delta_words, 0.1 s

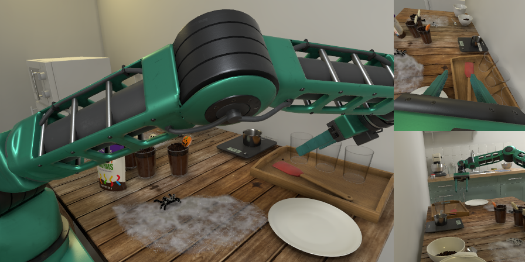R 302 276 627, -36 67 65, 87 0 49, 70. Camera 427, -1 33 94, 100 3 0

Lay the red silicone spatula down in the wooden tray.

R left 6 up 5 near 2 tipaway 0
